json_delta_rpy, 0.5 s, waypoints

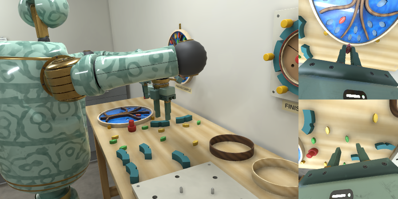R 426 -161 109, -1 0 -100, 8 -100 0, 48. L 573 170 108, 7 -1 -100, 33 94 1, 15. Base. Camera -104 -859 416, 54 80 -26, 81 -58 -8

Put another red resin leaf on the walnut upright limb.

{"right": {"position": {"x": -1.4, "y": 2.8, "z": -36.2}}, "left": {"position": {"x": -1.3, "y": 4.2, "z": -37.9}, "grip": 0.00}, "base": {"forward": -0.1, "left": -0.1, "turn_left": 0.0}}
